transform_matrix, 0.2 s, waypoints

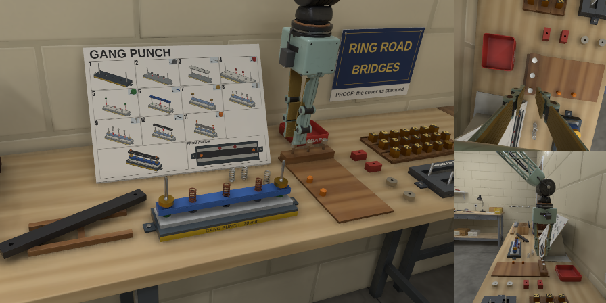R 954 135 88, 0 0 -100, -100 0 0, 32. Camera 142 645 533, 81 -33 -48, -35 -94 6
matrix: 0.005 -1.000 0.004 0.954 -1.000 -0.005 -0.003 0.135 0.003 -0.004 -1.000 0.088; gripper: 0.032

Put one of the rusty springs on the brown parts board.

matrix: 0.005 -1.000 0.002 0.943 -1.000 -0.005 -0.003 0.147 0.003 -0.002 -1.000 0.122
